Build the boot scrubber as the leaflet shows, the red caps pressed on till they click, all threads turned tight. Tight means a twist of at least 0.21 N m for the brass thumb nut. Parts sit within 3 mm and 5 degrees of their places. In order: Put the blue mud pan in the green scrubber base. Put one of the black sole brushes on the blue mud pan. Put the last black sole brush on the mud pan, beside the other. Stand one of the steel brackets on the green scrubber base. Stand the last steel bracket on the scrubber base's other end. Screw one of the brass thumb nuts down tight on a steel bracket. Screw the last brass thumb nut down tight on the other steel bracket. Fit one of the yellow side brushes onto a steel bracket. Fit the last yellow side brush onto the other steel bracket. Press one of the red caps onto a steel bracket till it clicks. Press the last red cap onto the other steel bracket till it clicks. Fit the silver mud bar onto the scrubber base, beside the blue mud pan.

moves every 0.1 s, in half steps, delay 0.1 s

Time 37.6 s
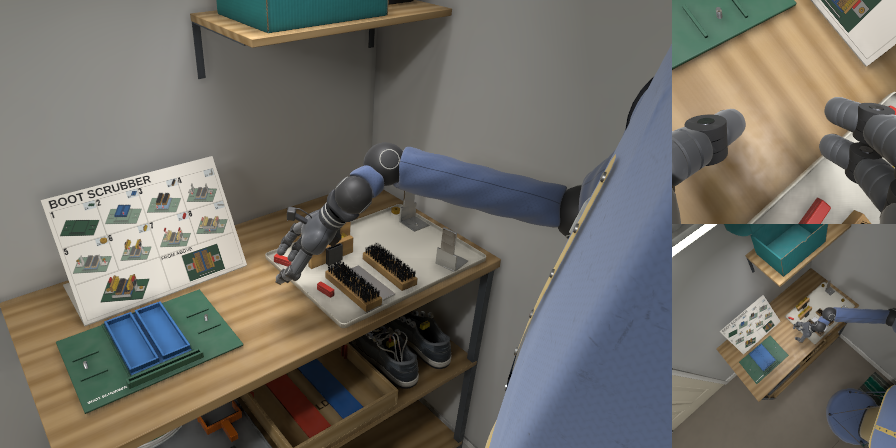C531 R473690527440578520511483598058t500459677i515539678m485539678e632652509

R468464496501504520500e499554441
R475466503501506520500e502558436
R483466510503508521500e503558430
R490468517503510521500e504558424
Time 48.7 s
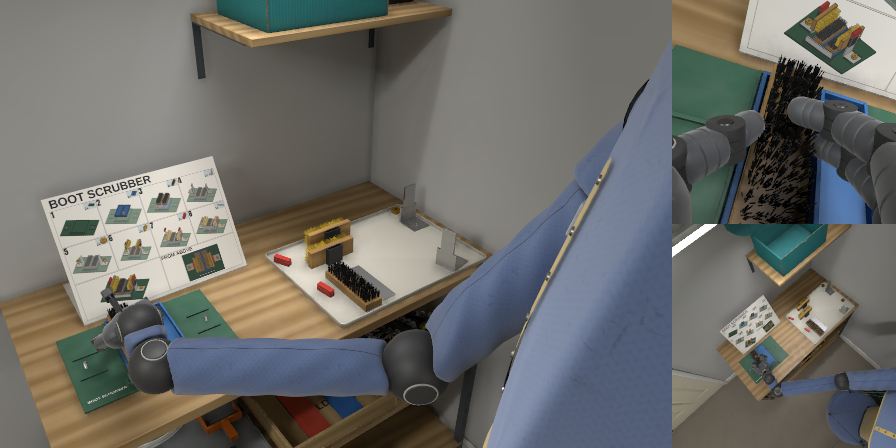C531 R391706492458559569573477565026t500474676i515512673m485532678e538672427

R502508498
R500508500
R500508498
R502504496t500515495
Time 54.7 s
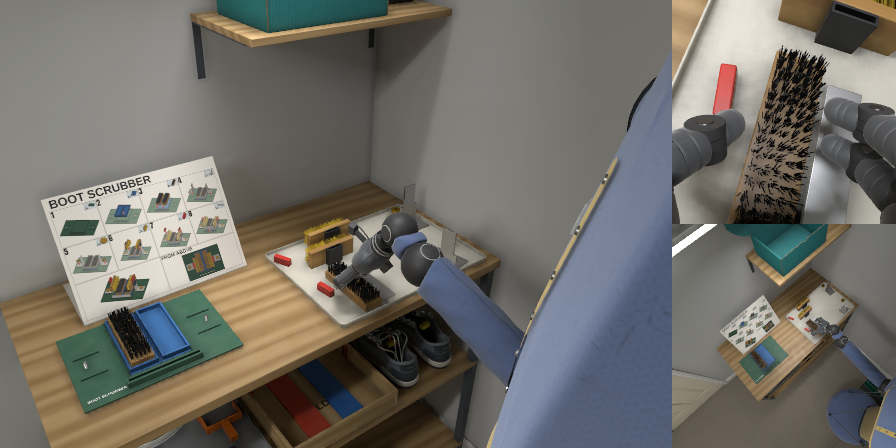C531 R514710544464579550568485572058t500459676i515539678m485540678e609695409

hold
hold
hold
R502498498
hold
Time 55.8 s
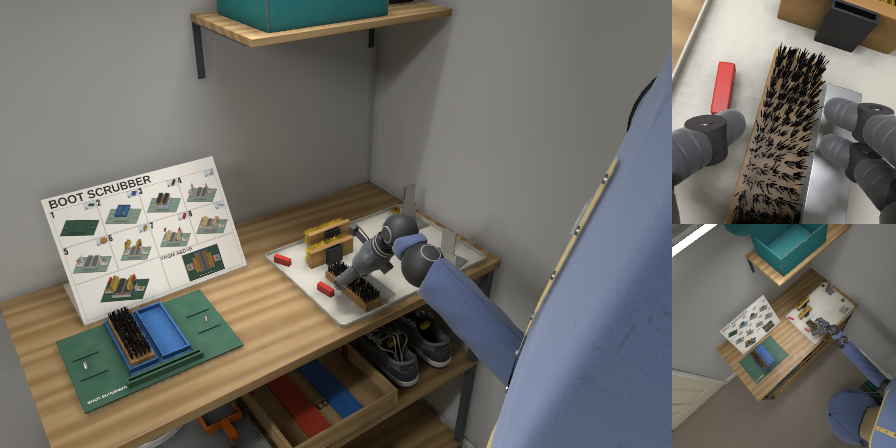C531 R514710544464579550568485572051t500463676i515536678m485536678e609695408

Rt500511500i500488500m500488500
Rt500501500i500499500m500498499
Rt500508498i500496499m500494498
Rt500516494i500490496m500488495
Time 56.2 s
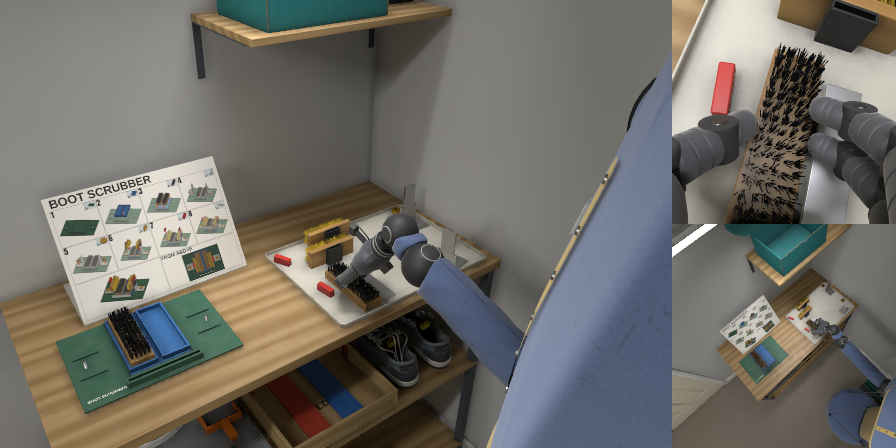C531 R514710544464579550568485572038t500469676i515528678m485530678e609695408

Rt500520493i500486495m500484495
hold
Rt500520494i500483495m500482495
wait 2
R497468496
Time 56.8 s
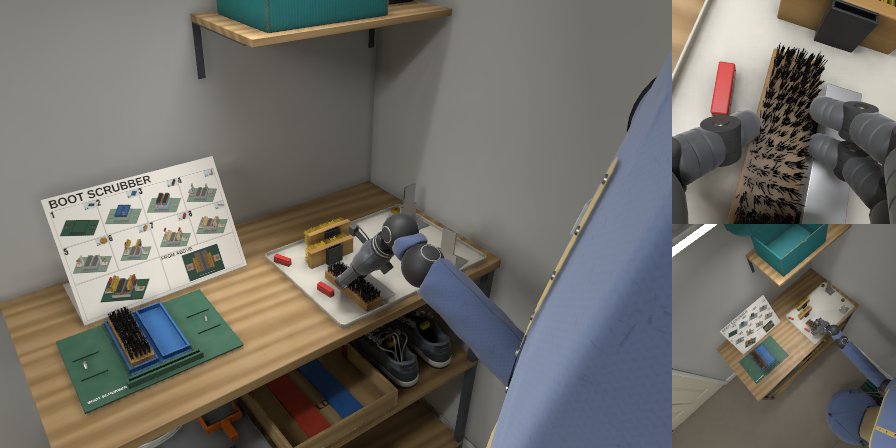C531 R514710544464579550568485572036t500471676i515528678m485530678e609695408

R489440493
R460428485
R431436473
R412454465
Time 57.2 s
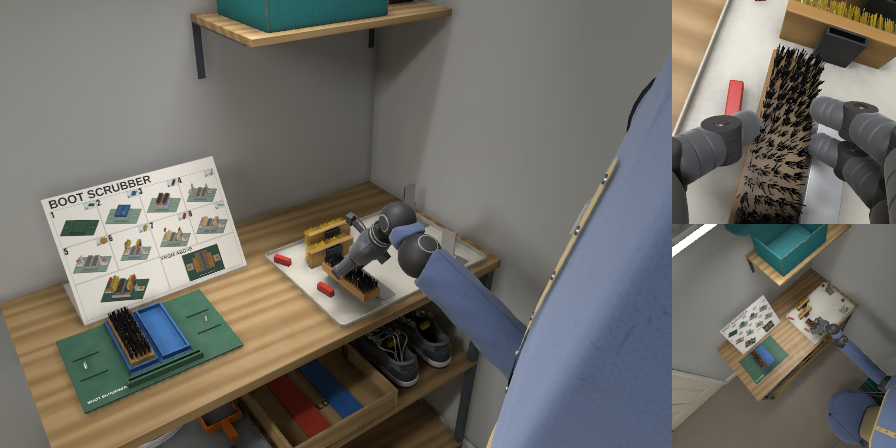C531 R508699542464579550568485572035t500471676i515528678m485530678e617694425

R406472462
R398480459
R395482456
R395484456500500502500
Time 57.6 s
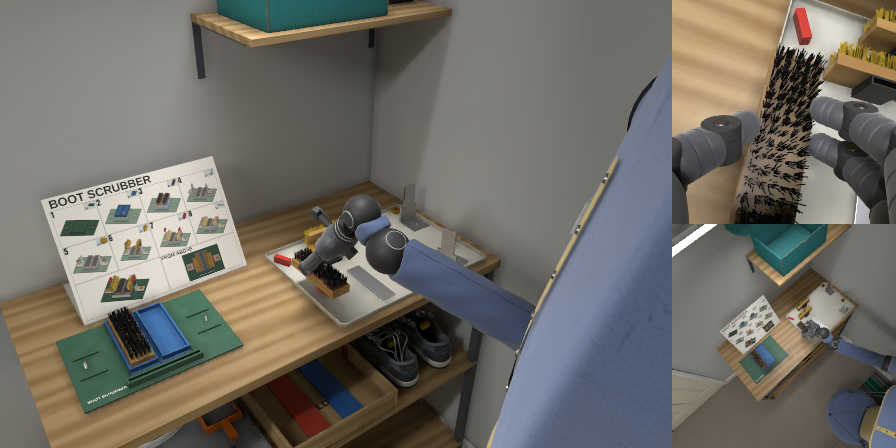C531 R488694534465579551568485571035t500471676i515528678m485530678e620687457

R393486454
R393490454
R391494454
R391498454498500500500m500478494e409484521
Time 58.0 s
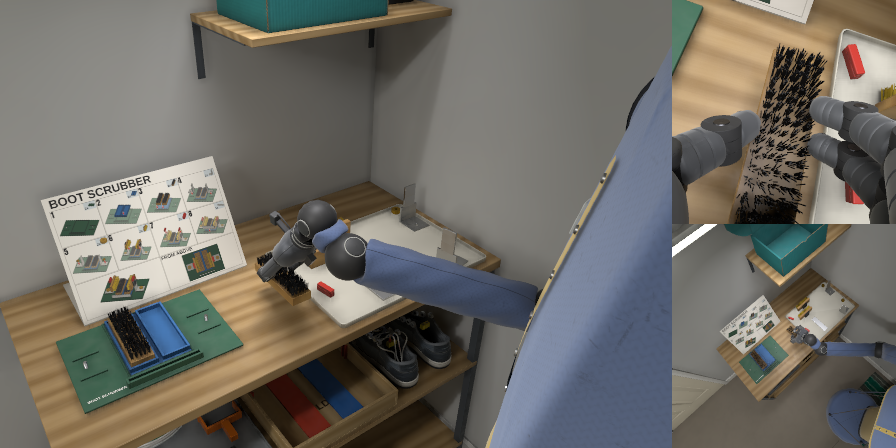C531 R466693526465578551569485571029t500473676i515517675m485532679e605679474

R393500454t500518494m500475493
R397500457
R397502455i500498500m500473492
R397504455
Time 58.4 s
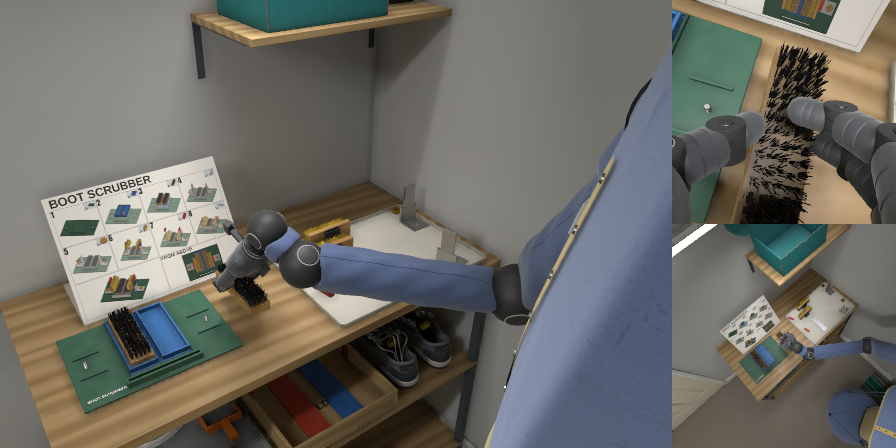C531 R443695517466579551569485570025t500475675i515512673m485533679e585674479

R397506457500500502500
R399508457
R404508460
R416508463
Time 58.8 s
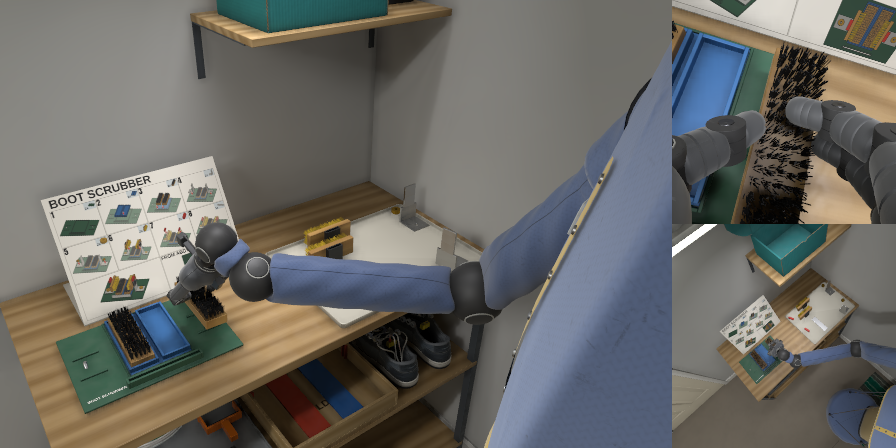C531 R421697509466579551570485570025t500475676i515510673m485533679e565670473

R427510469
R449516475
R468520484
R485514490
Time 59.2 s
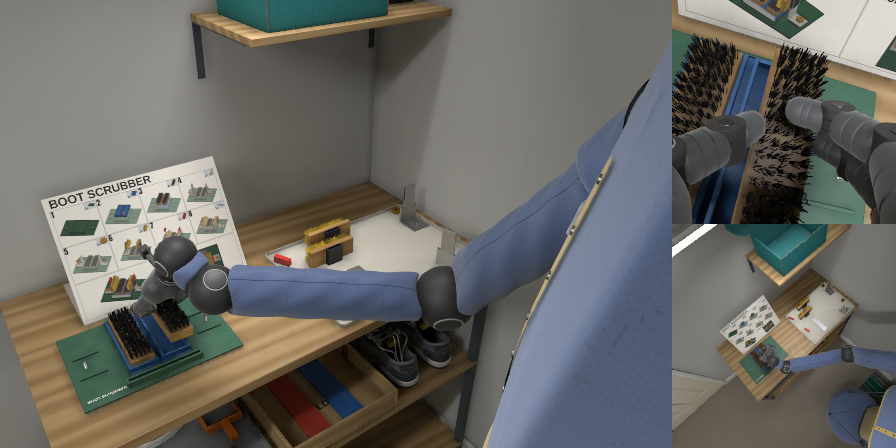C531 R407701503466579551570485570025t500475676i515510673m485533679e554669466

R497504496
hold
Rm500472491
hold
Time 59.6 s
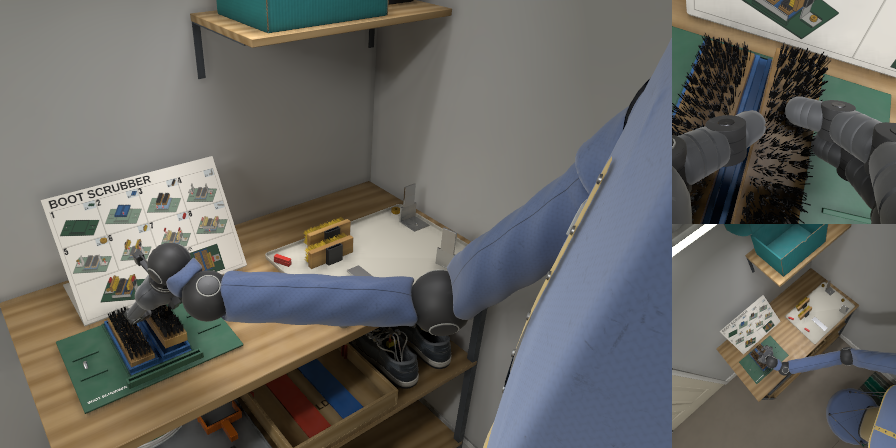C531 R405702503465579551569485571025t500475676i515510673m485533679e553669465

R499500496500504500500
R496504498500506498500
R496506498
R501506496
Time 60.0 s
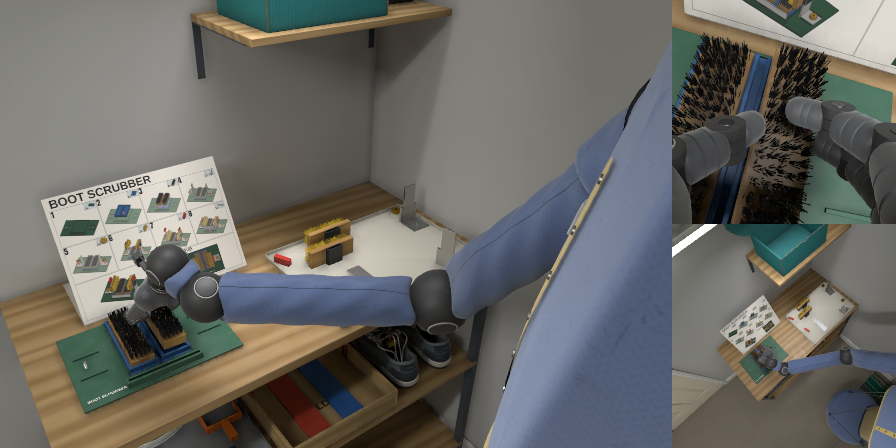C531 R405704503467579552571485569025t500475676i515510673m485533679e551668465

R502508496
R502506496
R501506496
R500508498e499502494
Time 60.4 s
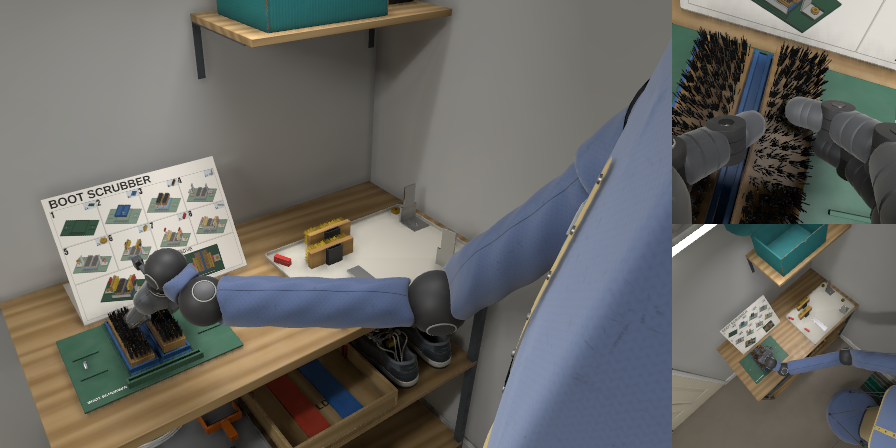C531 R405706503467579552571485569025t500474676i515510673m485533679e552669464

R500508498e499502494
R500508500e499504490
R500508500
R500496498500500500500
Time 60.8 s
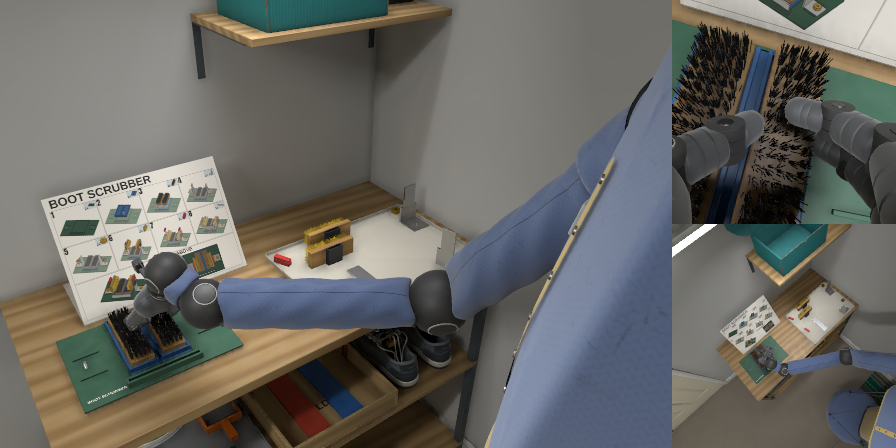C531 R405707502467579552571484569025t500474676i515510672m485532679e552668465

R500496500
hold
hold
hold
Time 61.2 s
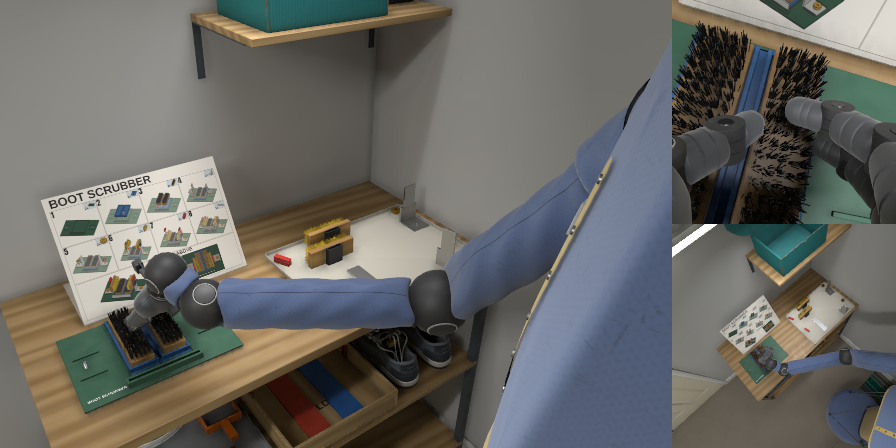C531 R405707503467579552571484569025t500474676i515510673m485532679e552669465

hold
R500498498500500500500
R500502500
hold
